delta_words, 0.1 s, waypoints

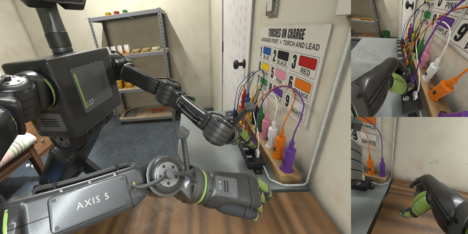R 120 353 273, 37 86 34, 91 -28 -30, 48, tips 15 3 125, 15 90 126, 6 43 74, -10 40 66, -21 39 60. L 227 384 513, 69 72 2, 3 0 -100, 3, tips 12 -34 124, 17 -59 126, 7 -45 63, -10 -43 56, -22 -41 51. Base. Camera 1241, -5 44 90, 99 11 0

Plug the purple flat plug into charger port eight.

R right 1 down 1 tipaway 0 close 1t500500500i500500500m499500499r500500500l500500500 L down 5 away 1 tipaway 0 close 3t502482494i502518493m500500501r500501501l500500500 B500500500
